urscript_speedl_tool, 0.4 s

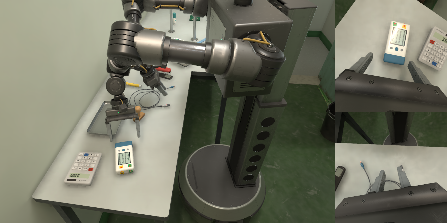R -45 677 909, 49 87 7, 14 0 -99, 34. L -199 688 625, 8 88 -47, -99 0 -16, 98. Base. Camera 750, -3 67 74, 100 4 0

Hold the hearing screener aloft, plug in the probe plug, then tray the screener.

speedl(in_tool([-0.061, 0.053, 0.084, 0.00, 0.00, 0.00]), a=5) # right
rq_move(177) # right
speedl(in_tool([-0.032, 0.017, 0.078, 0.01, -0.01, -0.01]), a=5) # left
rq_move(28) # left
set_base([0.000, 0.000, 0.000])
